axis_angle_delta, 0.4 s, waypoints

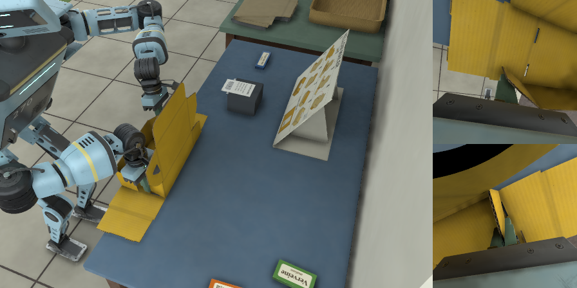R 584 -109 796, 14 -2 -99, -17 -99 0, 3. L 499 165 812, 22 -16 -96, 2 -99 17, 0. Base. Camera 1040 -701 1755, -24 64 -73, 94 35 -1

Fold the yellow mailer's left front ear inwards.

right position: 0.2 0.0 -1.4; rotation: -0.52 0.53 0.67 0.6; gripper: 0.3
left position: 4.6 -6.0 -0.1; rotation: -0.53 0.81 -0.23 18.9; gripper: 0.0
base: 0.0 0.0 0.0
